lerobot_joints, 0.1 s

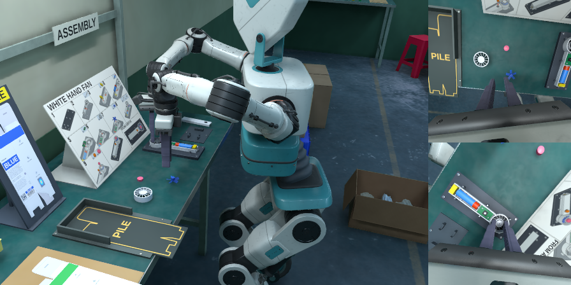R joints 107 24 -105 98 -75 76 145, 450 -55 37, 2 8 -100, 96 26 4, 21. L joints 137 48 -125 118 118 -79 59, 379 217 104, 0 0 -100, 0 -100 0, 26. Torso joints 231. Base. Camera 235 1311 755, 0 -88 -47, -100 -2 4
{"right_j1.pos": 107.4, "right_j2.pos": 24.0, "right_j3.pos": -104.7, "right_j4.pos": 97.9, "right_j5.pos": -74.5, "right_j6.pos": 76.1, "right_j7.pos": 145.3, "right_grip.pos": 17, "left_j1.pos": 137.2, "left_j2.pos": 47.8, "left_j3.pos": -125.1, "left_j4.pos": 118.4, "left_j5.pos": 117.8, "left_j6.pos": -79.2, "left_j7.pos": 58.5, "left_grip.pos": 20, "t1.pos": 231.5, "forward.pos": 0.0, "left.pos": 0.0, "turn_left.pos": 0.0}

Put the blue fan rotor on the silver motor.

{"right_j1.pos": 109.7, "right_j2.pos": 24.6, "right_j3.pos": -102.9, "right_j4.pos": 97.5, "right_j5.pos": -71.9, "right_j6.pos": 79.7, "right_j7.pos": 142.5, "right_grip.pos": 17, "left_j1.pos": 135.5, "left_j2.pos": 45.4, "left_j3.pos": -124.5, "left_j4.pos": 120.2, "left_j5.pos": 117.1, "left_j6.pos": -76.5, "left_j7.pos": 62.1, "left_grip.pos": 20, "t1.pos": 231.6, "forward.pos": 0.0, "left.pos": 0.0, "turn_left.pos": 0.0}
